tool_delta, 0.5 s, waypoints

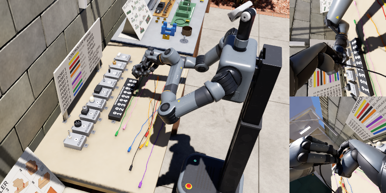R 19 1135 1461, 32 -5 -95, -93 -23 -30, 2, tips 15 32 107, 25 56 109, 6 45 64, -14 43 56. L 33 1118 1474, -61 76 -22, 32 -1 -95, 3, tips 17 -36 123, 24 -57 124, 6 -54 123, -13 -42 57. Base. Camera 1361, 2 66 75, 100 -3 0

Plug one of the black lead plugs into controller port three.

R500500500500500500513t502492500i501509500m500500506r500499505 L500500500500500500497t502485495i499510496m500506497r500501501
